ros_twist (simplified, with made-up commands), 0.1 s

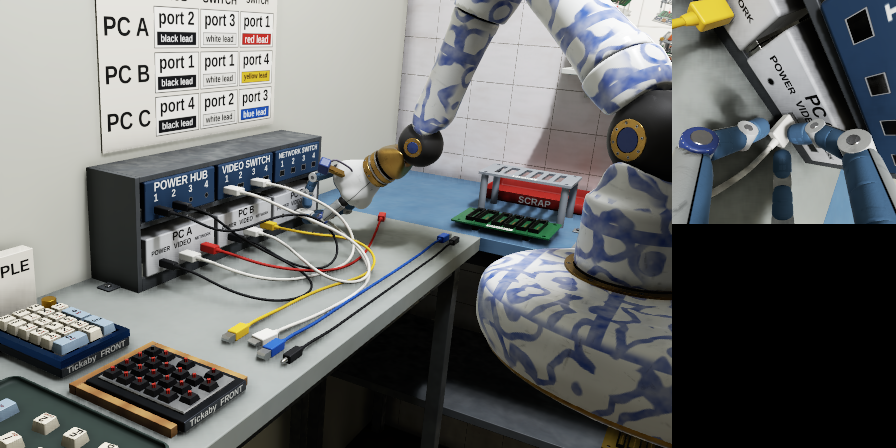R 627 -132 43, 80 4 -60, 34 -85 39, 22, tips 0 -23 146, 12 5 142, -19 9 145. Base. Camera -35 862 383, 50 -82 -29, -84 -54 6

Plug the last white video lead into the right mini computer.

twist: {linear: {x: -0.040, y: 0.004, z: -0.012}, angular: {x: -0.01, y: -0.51, z: -0.02}}
gripper: {position: 0.026}
thumb: {thumb_x: 0.000, thumb_y: 0.000, thumb_z: 0.000}
index: {index_x: 0.012, index_y: 0.011, index_z: 0.011}
middle: {middle_x: 0.000, middle_y: 0.000, middle_z: 0.000}
cmd_vel: {linear: {x: 0.000, y: 0.000}, angular: {z: 0.00}}
